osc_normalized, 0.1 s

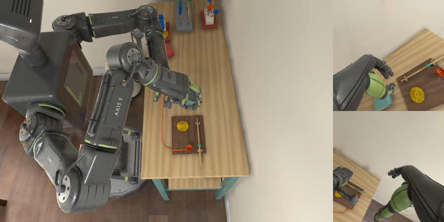R 461 -152 479, 0 0 -100, 100 0 0, 96, tips 15 -12 123, 24 105 124, 6 106 125, -10 40 66, -21 39 60. L 513 -17 185, -1 0 -100, -100 0 1, 18, tips 15 -31 124, 23 -63 125, 6 -64 125, -10 -41 65, -21 -39 58. Base. Camera 471 -515 1056, -6 48 -87, 100 -2 -8

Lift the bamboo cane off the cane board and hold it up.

[0.000, 0.000, 0.000, 0.000, 0.000, 0.000, -1.00, 0.000, 0.000, 0.000, 0.000, 0.000, 0.000, 0.000, 0.000, 0.000, 0.000, 0.000, 0.000, 0.000, 0.000, 0.000, 0.032, -0.088, -0.107, 0.000, 0.000, 0.000, 0.51, 0.000, 0.000, 0.000, 0.000, 0.000, 0.000, 0.000, 0.000, 0.000, 0.000, 0.000, 0.000, 0.000, 0.000, 0.000, 0.000, 0.000, 0.000]
